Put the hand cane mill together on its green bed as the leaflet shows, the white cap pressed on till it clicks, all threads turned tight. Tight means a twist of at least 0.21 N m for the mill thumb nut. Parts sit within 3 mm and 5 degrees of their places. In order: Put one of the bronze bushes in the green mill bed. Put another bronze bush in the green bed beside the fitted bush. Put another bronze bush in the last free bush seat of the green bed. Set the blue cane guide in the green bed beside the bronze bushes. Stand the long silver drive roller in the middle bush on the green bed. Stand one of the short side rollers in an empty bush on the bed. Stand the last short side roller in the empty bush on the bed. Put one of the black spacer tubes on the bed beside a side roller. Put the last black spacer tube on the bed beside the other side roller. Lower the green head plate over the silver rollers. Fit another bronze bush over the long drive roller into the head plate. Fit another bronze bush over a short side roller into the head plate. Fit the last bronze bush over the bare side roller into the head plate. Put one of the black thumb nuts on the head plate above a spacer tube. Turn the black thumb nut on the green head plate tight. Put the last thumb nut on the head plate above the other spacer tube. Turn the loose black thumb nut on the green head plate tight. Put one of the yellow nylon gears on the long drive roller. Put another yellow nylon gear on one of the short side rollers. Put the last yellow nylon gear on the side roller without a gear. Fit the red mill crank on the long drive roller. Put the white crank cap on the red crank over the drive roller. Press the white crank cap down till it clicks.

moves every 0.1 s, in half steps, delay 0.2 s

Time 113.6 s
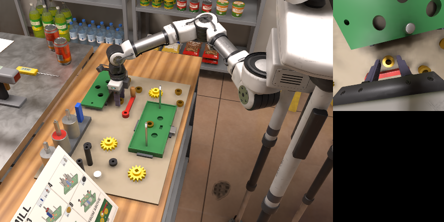C543 R457729508500600500522500598044e543650528

hold
R500498500500500500467
hold
R500490500
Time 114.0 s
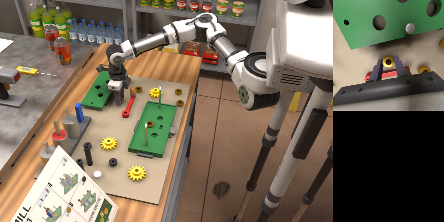C543 R457729508500600500522500598031e543650528

R501476497500498500500
R511462483500494500500
R530454458500488500500
R553454432500480500500
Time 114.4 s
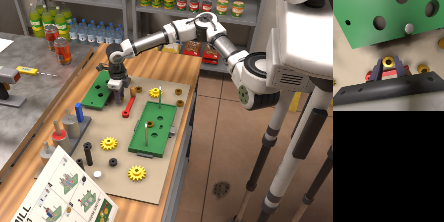C543 R457727508501600500522500598031e543649528

R567456412500474500500
R575464401500472500500e531470504
R577468395499470498500e527478504
R578474395499468498500
